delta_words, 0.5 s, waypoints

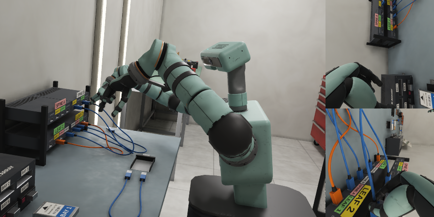R -280 393 1590, -70 71 9, -13 0 -99, 0, tips 15 30 103, 14 49 104, 6 38 54. L -119 247 935, -34 87 -37, 74 0 -68, 26, tips 13 -13 104, 13 -66 106, 5 -37 63. Base. Camera 561, 3 23 97, 99 -11 0

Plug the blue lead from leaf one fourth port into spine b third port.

R right 1 down 2 away 1 cw 1 close 1t499503499i500496499m500500500 L left 1 away 1 tipaway 0 close 1t500500500i500500500m500500500 B500500500
